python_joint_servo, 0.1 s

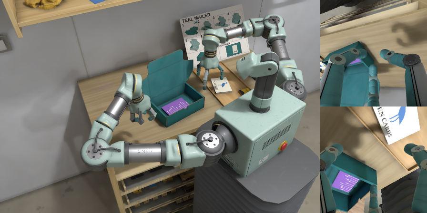R joints 113 39 -108 108 -104 97 32, 470 -187 110, 0 1 -100, -100 -5 0, 125, tips 0 -71 147, 61 35 146, -60 35 147. L joints 102 65 -76 127 -108 110 121, 390 252 174, 14 -24 -96, 0 97 -25, 31, tips 0 23 147, 20 -12 147, -20 -12 147. Torso joints 308. Base. Camera -399 680 1061, 61 -40 -68, -58 -81 -5
right.servo_j([1.973, 0.689, -1.893, 1.889, -1.816, 1.697, 0.561])
right.gripper.move(0.125)
right.move_thumb(0.000, -0.071, 0.147)
right.move_index(0.061, 0.035, 0.146)
right.move_middle(-0.060, 0.035, 0.147)
left.servo_j([1.772, 1.138, -1.326, 2.214, -1.881, 1.911, 2.105])
left.gripper.move(0.031)
left.move_thumb(0.000, 0.023, 0.147)
left.move_index(0.020, -0.012, 0.147)
left.move_middle(-0.020, -0.012, 0.147)
torso.move(0.308)
base.move(0.000, 0.000, 0.000)

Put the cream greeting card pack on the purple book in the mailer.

right.servo_j([2.015, 0.804, -1.954, 1.906, -1.824, 1.706, 0.241])
right.move_middle(-0.061, 0.036, 0.146)
left.move_thumb(0.000, 0.024, 0.147)
